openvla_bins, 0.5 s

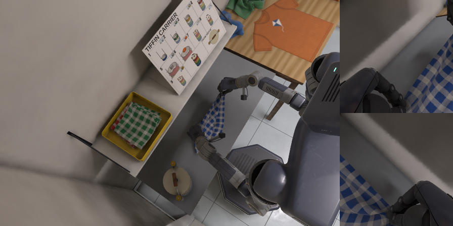R 309 -114 1469, -3 37 93, -96 -28 8, 0, tips 15 45 125, 24 50 126, 5 53 126, -10 43 56, -22 41 51. L 158 104 1397, 15 13 98, 53 83 -19, 0, tips 17 -38 125, 23 -46 124, 8 -49 126, -10 -43 56, -22 -41 51. Base. Camera 1484, -13 -34 -93

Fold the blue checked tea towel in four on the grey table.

152 123 87 130 114 124 0 128 128 128 128 128 128 128 128 128 128 128 128 128 128 128 147 128 96 134 122 121 0 128 128 128 128 128 128 128 128 128 128 128 128 128 128 128 128 128 128
